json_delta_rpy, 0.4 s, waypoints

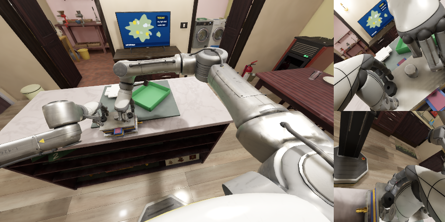R 577 35 122, 15 -3 -99, -77 62 -13, 44, tips 14 20 134, 26 80 136, 6 81 136, -11 44 66. L 595 170 122, 14 -1 -99, -96 24 -14, 44, tips 14 -21 134, 26 -81 136, 6 -81 135, -11 -44 66. Base. Head -19 46. Camera 133 -24 570, 66 -22 -72, -32 -95 0

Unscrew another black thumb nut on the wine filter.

{"right": {"position": {"x": 1.0, "y": 0.0, "z": 0.2}, "rotation": {"roll": 7.0, "pitch": 1.4, "yaw": -45.4}, "grip": 0.42, "thumb": {"thumb_x": 0.4, "thumb_y": 0.7, "thumb_z": 0.0}, "index": {"index_x": -1.0, "index_y": 0.6, "index_z": 0.0}, "middle": {"middle_x": 0.1, "middle_y": -0.2, "middle_z": 0.0}, "ring": {"ring_x": -0.1, "ring_y": -0.5, "ring_z": 4.9}}, "left": {"position": {"x": -0.2, "y": 0.5, "z": 0.8}, "rotation": {"roll": 5.8, "pitch": 1.6, "yaw": -45.2}, "grip": 0.42, "index": {"index_x": 0.0, "index_y": -0.7, "index_z": 0.0}, "middle": {"middle_x": 0.0, "middle_y": 0.5, "middle_z": 0.0}, "ring": {"ring_x": 0.0, "ring_y": 0.4, "ring_z": 4.9}}, "base": {"forward": 0.1, "left": 0.1, "turn_left": 0.0}, "head": {"pan": 0.1, "tilt": 0.0}}
